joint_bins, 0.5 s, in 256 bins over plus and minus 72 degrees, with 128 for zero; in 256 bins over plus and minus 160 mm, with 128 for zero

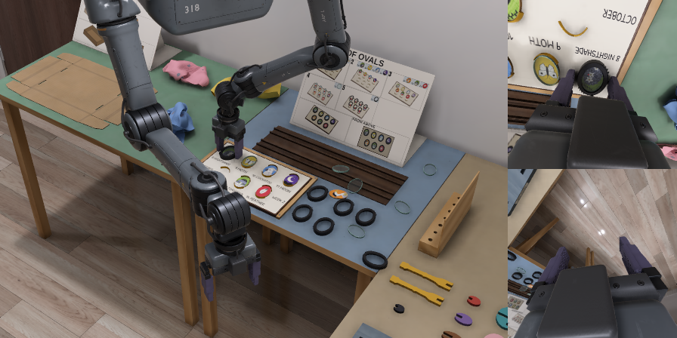R joints 19 -2 -7 78 1 -97 7, 537 -183 247, 0 0 -100, 0 -100 0, 94. L joints 1 22 -128 80 25 -60 45, -159 112 27, -1 1 -100, -86 -51 0, 62. Torso joints 772. Base. Camera 1437 -554 1361, -70 33 -63, 43 90 0

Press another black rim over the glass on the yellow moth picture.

128 128 128 128 128 128 128 255 134 133 125 140 133 122 124 167 128 128 128 128
